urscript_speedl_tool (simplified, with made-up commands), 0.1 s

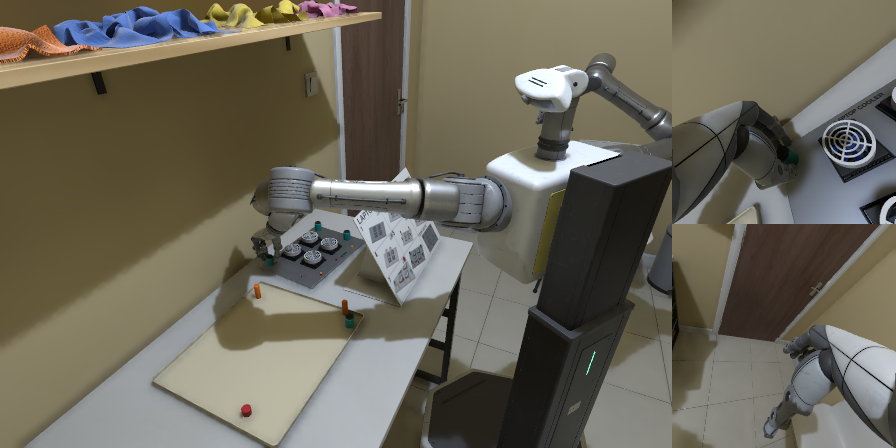R 782 457 1490, 0 100 0, -46 0 89, 104, tips 9 -10 133, 25 112 135, 7 113 135, -11 113 131. L -261 778 1163, 1 100 0, 84 -1 -54, 28, tips 15 -28 134, 25 -72 135, 6 -72 135, -11 -46 60. Base. Camera 819, -2 49 87, 100 5 0

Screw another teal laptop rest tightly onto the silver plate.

right: speedl(in_tool([0.000, 0.000, 0.000, 0.00, 0.00, 0.00]), a=5)
right: rq_move(0)
right: set_thumb([0.000, 0.000, 0.000])
right: set_index([0.000, 0.000, 0.000])
right: set_middle([0.000, 0.000, 0.000])
right: set_ring([0.000, 0.000, 0.000])
left: speedl(in_tool([-0.005, -0.001, -0.006, -0.03, 0.04, -1.81]), a=5)
left: rq_move(183)
left: set_thumb([0.000, 0.000, 0.000])
left: set_index([0.000, 0.000, 0.000])
left: set_middle([0.011, -0.014, 0.000])
left: set_ring([0.000, 0.015, 0.038])
set_base([0.000, 0.000, 0.00])
